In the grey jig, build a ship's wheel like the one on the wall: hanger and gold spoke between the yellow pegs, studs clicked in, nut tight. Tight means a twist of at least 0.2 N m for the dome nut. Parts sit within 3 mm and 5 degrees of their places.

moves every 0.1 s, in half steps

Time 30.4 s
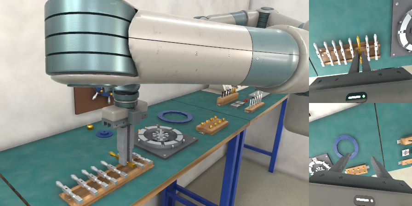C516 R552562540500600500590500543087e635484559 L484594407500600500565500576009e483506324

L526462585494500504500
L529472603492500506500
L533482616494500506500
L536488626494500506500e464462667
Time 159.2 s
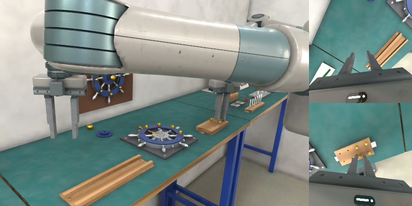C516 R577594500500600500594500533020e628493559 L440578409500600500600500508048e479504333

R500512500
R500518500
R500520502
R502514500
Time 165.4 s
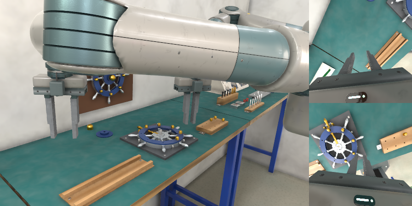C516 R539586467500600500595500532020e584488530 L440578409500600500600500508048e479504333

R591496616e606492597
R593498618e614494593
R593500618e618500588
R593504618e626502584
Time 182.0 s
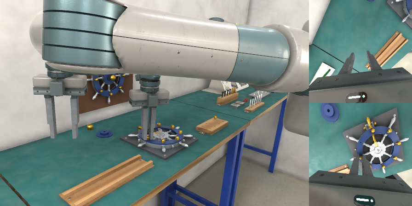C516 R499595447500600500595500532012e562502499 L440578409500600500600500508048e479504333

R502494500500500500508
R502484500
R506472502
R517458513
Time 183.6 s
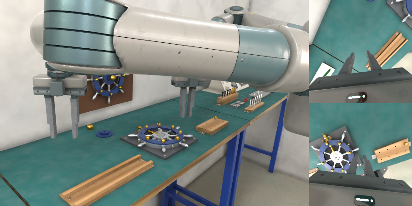C516 R538585482499600500595501532020e594487539 L440578409500600500600500508048e479504333

R612498595e611490577
R612498595e617496573
R610502595e623500570
R610506593e627506564
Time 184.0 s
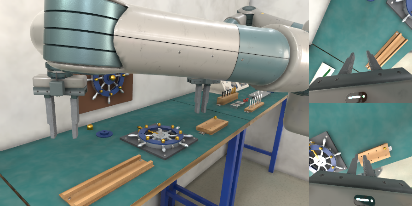C516 R556585497499600500595501532020e614485551 L440578409500600500600500508048e479504333

R608512591500498498500e627512558
R600524585e618522550
R587534574e598528539
R562540551
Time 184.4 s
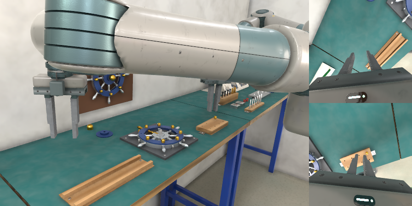C516 R570587510500600500594501533020e634488560 L440578409500600500600500508048e479504333

R537538530
R517526513
hold
hold
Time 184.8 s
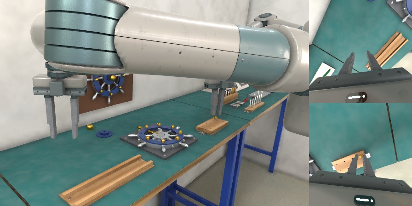C516 R576593515500600500594500533020e638491562 L440578409500600500600500508048e479504333

hold
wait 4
R500506498
R500514496
R500522498
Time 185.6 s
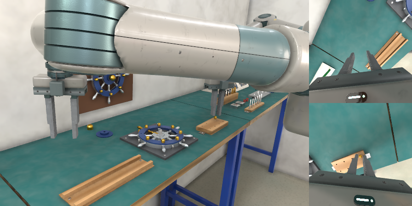C516 R576594514500600500594500533020e638492562 L440578409500600500600500508048e479504333

R502522498
R502516500
hold
hold
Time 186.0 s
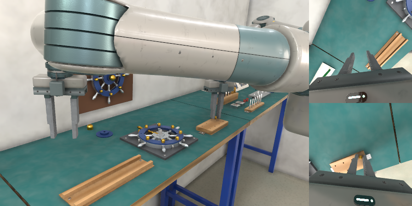C516 R576597514500600500594500533020e637494562 L440578409500600500600500508048e479504333

R502500500500500502480
hold
hold
hold
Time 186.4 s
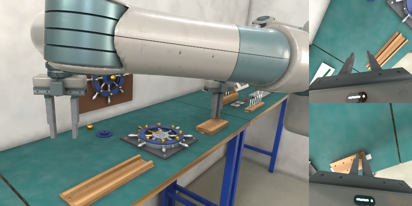C516 R576597514500600500594500533012e637494562 L440578409500600500600500508048e479504333

hold
hold
R502486500
R502472500
R496452496
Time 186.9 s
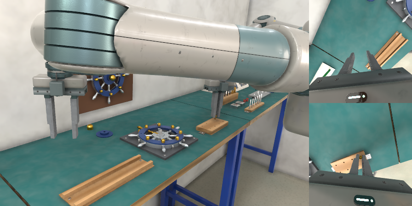C516 R576595514500600500594500533012e638493562 L440578409500600500600500508048e479504333

R488440489e491460488
R467436476
R448442464
R426456449
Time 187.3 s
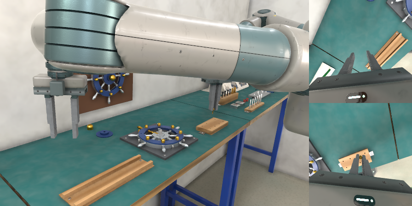C516 R570586511500600500594500533012e634487560 L440578409500600500600500508048e479504333

R411468438e398478457
R399480431
R391486425
R386492421
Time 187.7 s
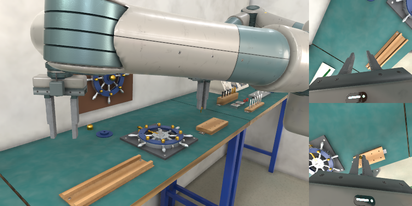C516 R553582500500600500594500533012e617484552 L440578409500600500600500508048e479504333

R384496419e377508428
R382498418500502502500
R380498418
R380498418
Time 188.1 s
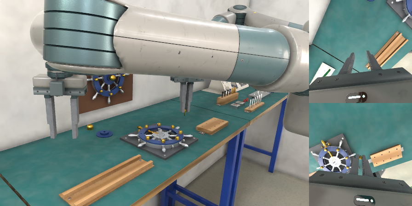C516 R534582487501600500595499532012e597486540 L440578409500600500600500508048e479504333

R380498418
R382498418e400524403
R382500418e405528397
R382502418e409532392
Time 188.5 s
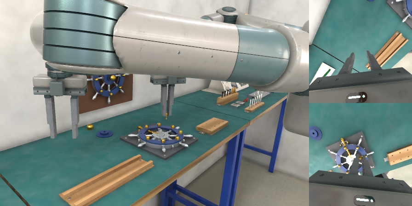C516 R514582474501600500595499532012e580489525 L440578409500600500600500508048e479504333

R382508420e413542388
R391520425e419552388
R403530435e433554397
R432536455
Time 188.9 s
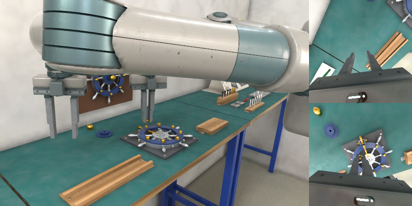C516 R496586462501600500595499532012e567496508 L440578409500600500600500508048e479504333

R461534474
R484524489
R496512498
hold
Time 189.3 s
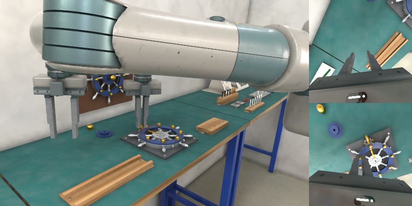C516 R492590460500600500595500532012e564501503 L440578409500600500600500508048e479504333

hold
hold
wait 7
R504502500
R504508500
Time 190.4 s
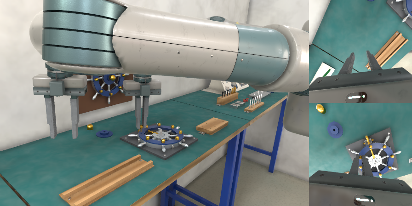C516 R492590460500600500595500532012e564501503 L440578409500600500600500508048e479504333

R504514500
R504518500
R504522500
R504522500
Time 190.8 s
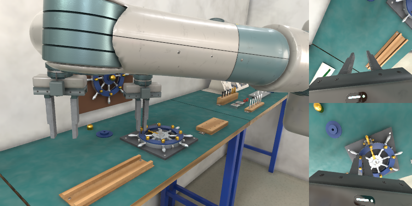C516 R492593460500600500595500532012e563503503 L440578409500600500600500508048e479504333

R504516500
hold
hold
hold
